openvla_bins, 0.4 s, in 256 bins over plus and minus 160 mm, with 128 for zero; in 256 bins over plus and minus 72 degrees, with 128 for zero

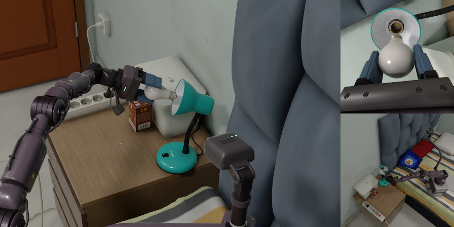R -48 -69 1671, 94 25 23, -34 63 69, 55. Camera 1260, 2 -77 -64

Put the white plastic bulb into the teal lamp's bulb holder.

136 128 129 128 128 128 138
